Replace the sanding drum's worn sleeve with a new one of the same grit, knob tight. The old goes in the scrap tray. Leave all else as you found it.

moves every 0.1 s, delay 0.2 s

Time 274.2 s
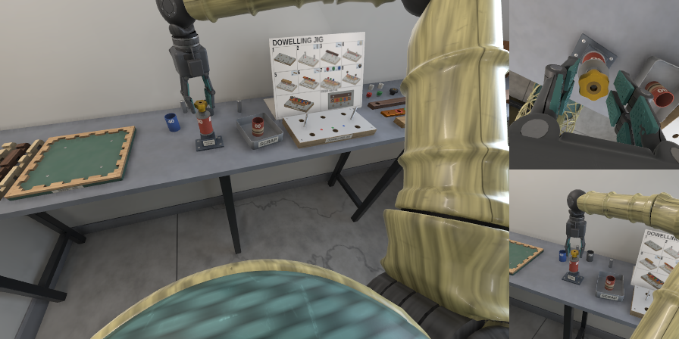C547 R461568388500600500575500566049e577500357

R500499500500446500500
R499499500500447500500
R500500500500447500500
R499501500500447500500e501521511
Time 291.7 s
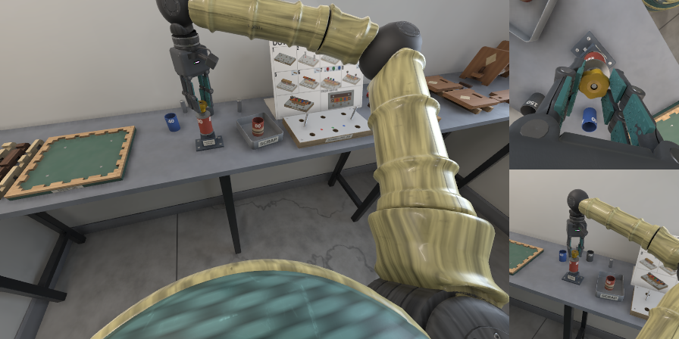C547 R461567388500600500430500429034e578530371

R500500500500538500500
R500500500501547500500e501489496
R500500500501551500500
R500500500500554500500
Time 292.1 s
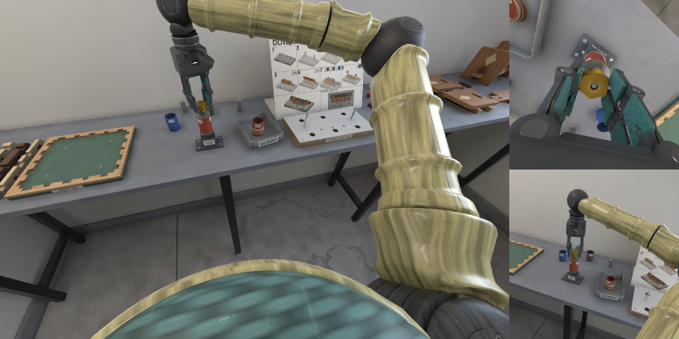C547 R461567388500600500408500462034e578527370

R500500500500554500500
R500500500500553500500
R500500500500553499500e499486494
R500500500500553499500
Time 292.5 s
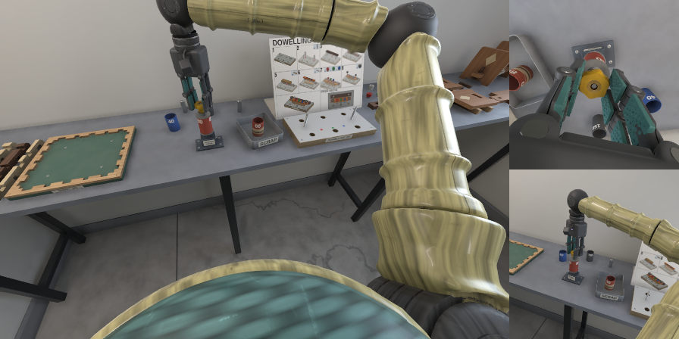C547 R461567388500600500408500539034e579520367

R500501500501553500500
R500501500501554500500
R500501500500554499500
R500501500500553499500
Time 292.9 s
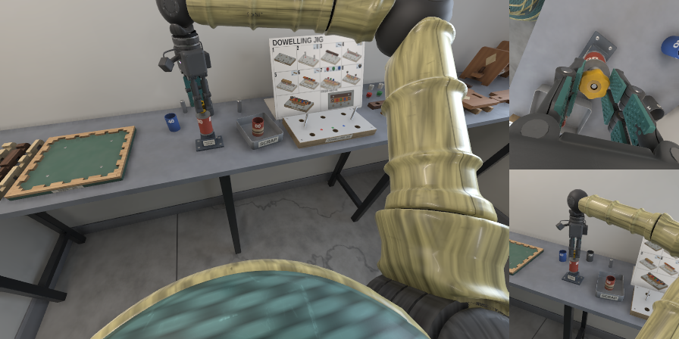C547 R461567388500600500463500593034e579513364

R500501500500554499500
R500501500501553500500e497482490
R500501500501553499500
R500501500501554499500
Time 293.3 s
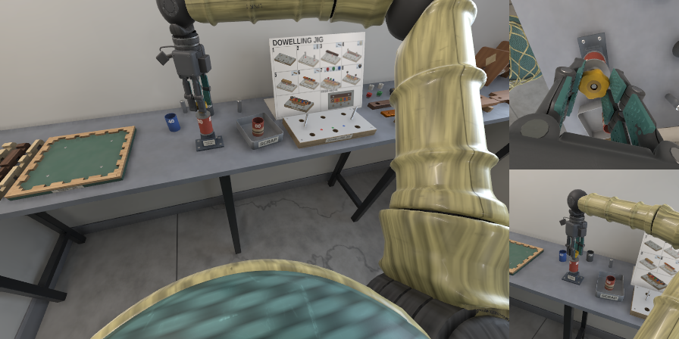C547 R461567388500600499541501591034e577504359

R500501500500556499500
R500501500501556499500
R500501500501556499500
R500501500501556499500
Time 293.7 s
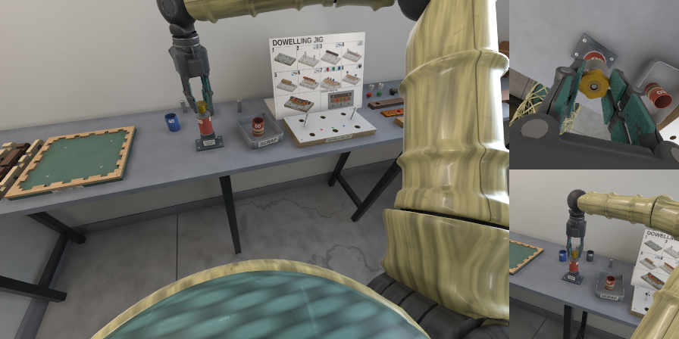C547 R461567388499600499594501533034e575495353

R501501500500556499500
R501501500500556499500e488478482
R501501500500557499500
R501501500500552499500
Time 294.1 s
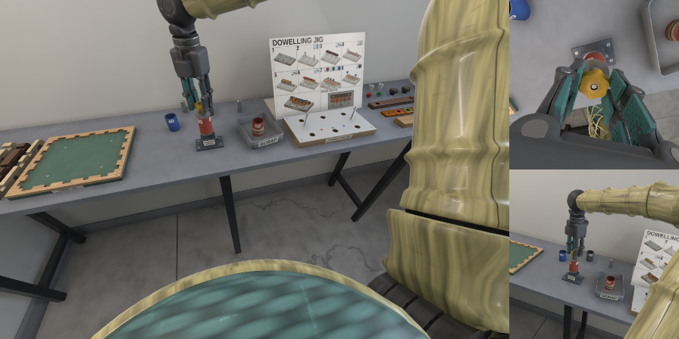C547 R461567388499600500588501452034e571485346

R501501500500546498500
R501501500500532498500
R501501500500515499500
hold
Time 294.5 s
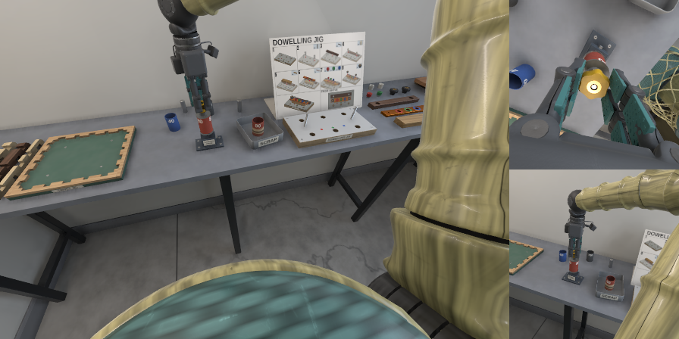C547 R461567388499600500534500406034e565476338

hold
R500500500500500500500
hold
hold
hold
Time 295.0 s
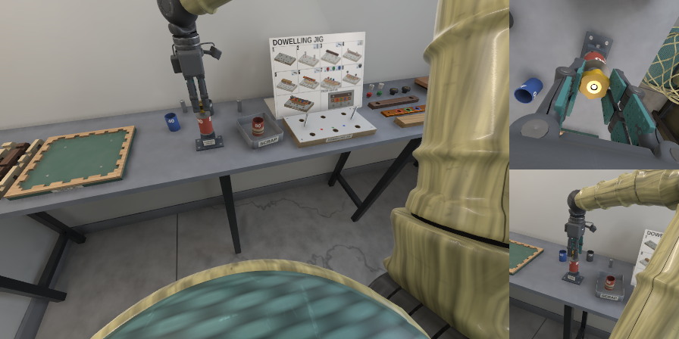C547 R461567388499600500526500404034e565476338

R500500500500499500515
hold
R500500500500500500500
hold
R500499499500498499500
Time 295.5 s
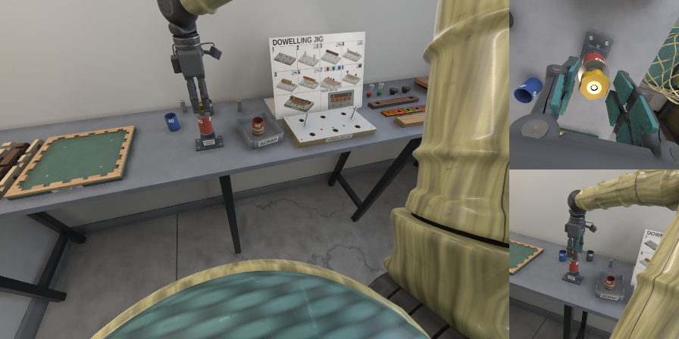C547 R461567388499600499527500404049e565476338

R500500500500486499500
R500500500500472500500
R500501500500458500500
R500500500500449500500
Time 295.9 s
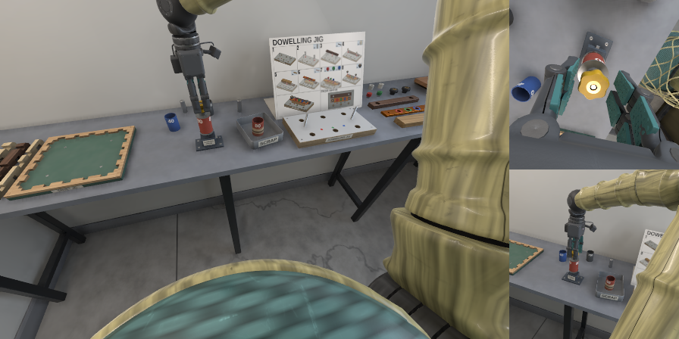C547 R461567388500600500540500408049e567478340

R499500500500445500500
R499500500500444500500
R500500499500444500500
R500500499499444500500
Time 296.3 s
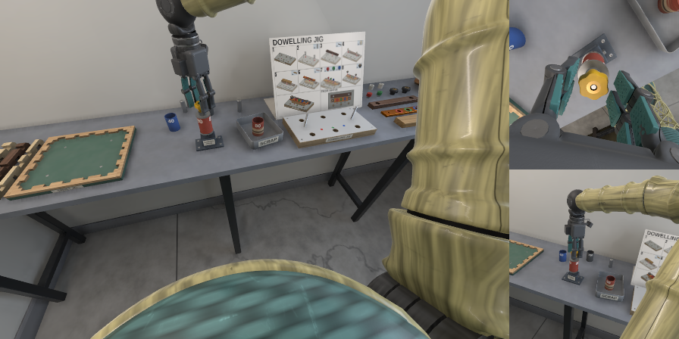C547 R461567388500600500592500461049e572488349

R500500500499443500500
R499501501499444501500
R499500500500444501500
R500500499500444500500
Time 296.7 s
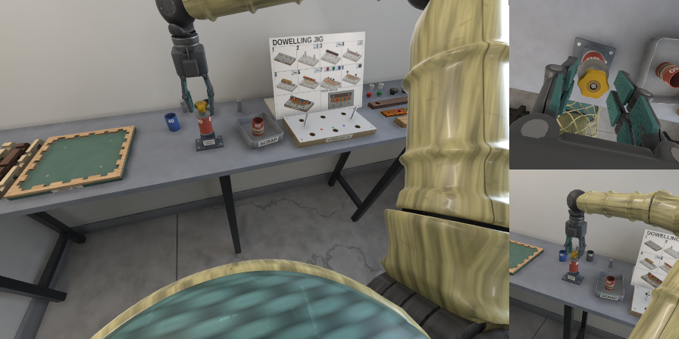C547 R461567388500600500591500542049e576498356

R500500499500444500500
R500500500499446500500
R500500500499446500500
R499500500500446500500e502521511
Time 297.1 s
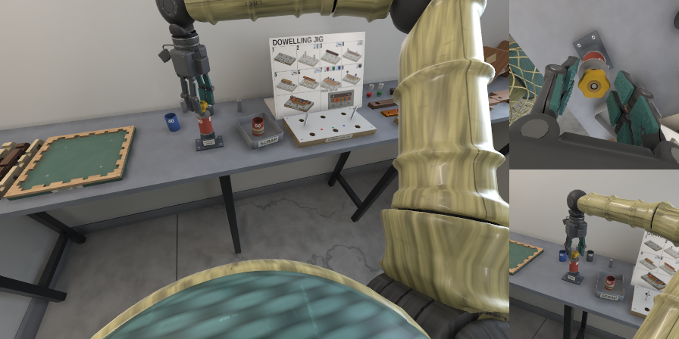C547 R461567388500600500531500595049e578507361

R499500499500447500500
R499500500500447500500
R500500500500447500500
R500500500500446500500
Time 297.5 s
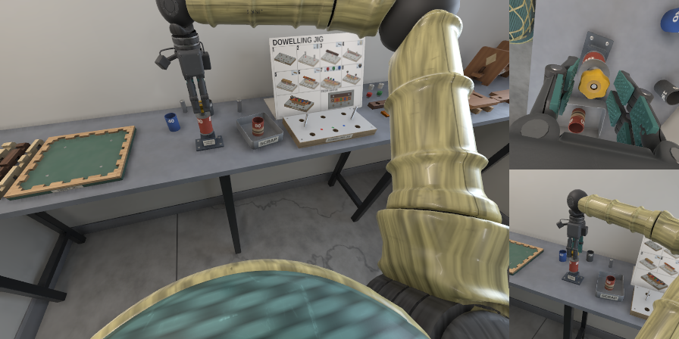C547 R461567388500600500454500589049e579515365

R500500500500446500500e499520509
R499501500500447500500
R500501500500450500500
R500500499500457499500
